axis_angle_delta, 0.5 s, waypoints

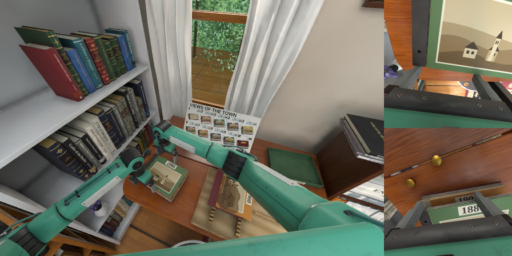R 610 105 71, -9 2 -100, -57 -82 3, 110. L 463 211 73, -4 -1 -100, -57 -82 3, 110. Base. Head -6 45. Camera 139 22 774, 70 -9 -71, -10 -99 2

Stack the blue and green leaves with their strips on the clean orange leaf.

right position: -1.1 0.8 -0.5; rotation: 0.54 0.74 0.40 2.3; gripper: 11.0
left position: 0.8 -0.5 -0.1; rotation: -0.56 -0.78 0.29 2.0
base: 0.0 0.0 0.0
head: -0.1 0.2
